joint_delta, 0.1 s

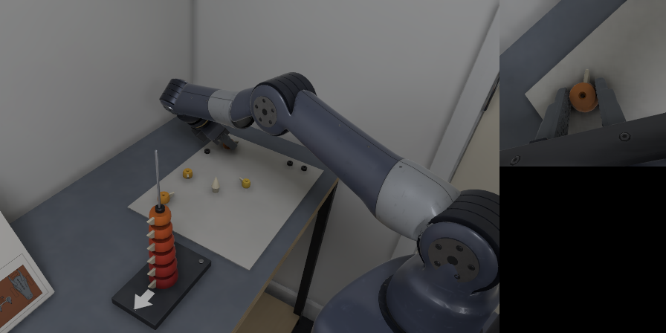R joints -9 87 19 -40 86 -69, 721 -43 18, -4 -66 -75, -100 7 -1, 31. Torso joints 466. Base. Camera -69 516 661, 62 -51 -60, -58 -81 8

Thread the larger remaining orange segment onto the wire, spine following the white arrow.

R500475511503513491470 B500500500
